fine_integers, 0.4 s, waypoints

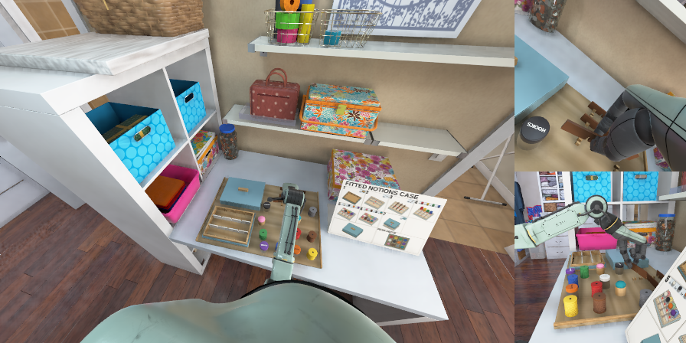R 640 207 91, 7 3 -100, 92 38 8, 0, tips 19 47 149, 22 66 150, 8 53 84, -13 49 75. Base. Head 33 46. Camera 98 43 877, 59 37 -72, 54 -84 0
63978,20693,9086,17188,25728,993,0,1914,4703,14926,2227,6616,15049,820,5251,8429,-1342,4862,7514,0,0,0,5682,8009

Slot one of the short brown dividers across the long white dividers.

58269,25289,9902,13310,27874,1049,0,1944,5126,14815,2289,6198,14919,818,5251,8418,-1344,4863,7504,14,-1,1,5683,8014
